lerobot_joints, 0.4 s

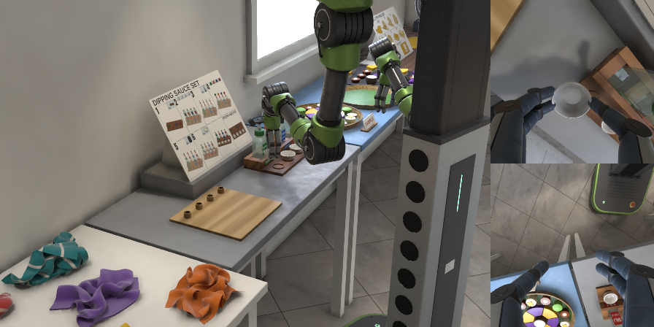R joints 21 -5 129 -34 -99 -134, 386 -403 196, 0 0 -100, -17 98 -1, 70, tips 0 -44 146, 12 43 146, -12 43 147. L joints -19 6 100 7 -69 168, 529 51 96, -4 3 -100, 86 -51 -5, 47, tips 0 32 144, 12 -33 147, -12 -32 146. Torso joints 693. Base. Camera -1006 1485 968, 70 -59 -40, -65 -76 -1
{"right_j1.pos": 20.8, "right_j2.pos": -4.7, "right_j3.pos": 129.0, "right_j4.pos": -34.1, "right_j5.pos": -98.8, "right_j6.pos": -133.9, "right_grip.pos": 55, "right_thumb_x.pos": 0.0, "right_thumb_y.pos": -43.9, "right_thumb_z.pos": 145.7, "right_index_x.pos": 11.5, "right_index_y.pos": 42.7, "right_index_z.pos": 146.5, "right_middle_x.pos": -11.5, "right_middle_y.pos": 42.8, "right_middle_z.pos": 146.8, "left_j1.pos": -19.3, "left_j2.pos": 6.3, "left_j3.pos": 99.5, "left_j4.pos": 7.3, "left_j5.pos": -69.2, "left_j6.pos": 168.1, "left_grip.pos": 37, "left_thumb_x.pos": 0.0, "left_thumb_y.pos": 31.9, "left_thumb_z.pos": 144.4, "left_index_x.pos": 11.5, "left_index_y.pos": -33.1, "left_index_z.pos": 146.6, "left_middle_x.pos": -11.5, "left_middle_y.pos": -31.7, "left_middle_z.pos": 146.5, "t1.pos": 692.9, "forward.pos": 0.0, "left.pos": 0.0, "turn_left.pos": 0.0}

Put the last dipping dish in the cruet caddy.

{"right_j1.pos": 20.9, "right_j2.pos": -4.8, "right_j3.pos": 129.1, "right_j4.pos": -34.0, "right_j5.pos": -98.8, "right_j6.pos": -133.9, "right_grip.pos": 55, "right_thumb_x.pos": 0.0, "right_thumb_y.pos": -43.8, "right_thumb_z.pos": 145.8, "right_index_x.pos": 11.5, "right_index_y.pos": 43.2, "right_index_z.pos": 146.5, "right_middle_x.pos": -11.5, "right_middle_y.pos": 43.0, "right_middle_z.pos": 146.8, "left_j1.pos": -23.9, "left_j2.pos": 11.4, "left_j3.pos": 89.9, "left_j4.pos": 8.6, "left_j5.pos": -64.5, "left_j6.pos": 166.2, "left_grip.pos": 26, "left_thumb_x.pos": 0.0, "left_thumb_y.pos": 5.6, "left_thumb_z.pos": 135.7, "left_index_x.pos": 11.5, "left_index_y.pos": -10.5, "left_index_z.pos": 140.7, "left_middle_x.pos": -11.5, "left_middle_y.pos": -9.5, "left_middle_z.pos": 140.5, "t1.pos": 692.9, "forward.pos": 0.0, "left.pos": -0.1, "turn_left.pos": 0.0}
